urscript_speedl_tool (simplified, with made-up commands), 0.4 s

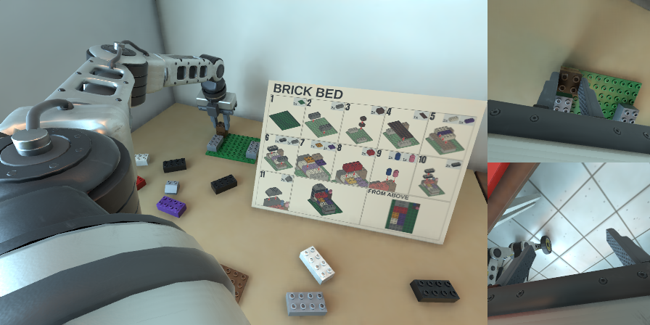R 583 286 -319, 0 100 0, 58 0 -81, 110. L -74 422 690, 7 97 23, 96 0 -29, 30. Base. Head 54 40. Camera 470, 0 65 76, 100 0 0

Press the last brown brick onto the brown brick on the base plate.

right: speedl(in_tool([0.000, 0.000, 0.000, 0.00, 0.00, 0.00]), a=5)
right: rq_move(0)
left: speedl(in_tool([-0.007, 0.000, 0.035, 0.00, 0.00, 0.00]), a=5)
left: rq_move(208)
set_base([0.000, 0.000, 0.000])
set_head([0.00, 0.00])
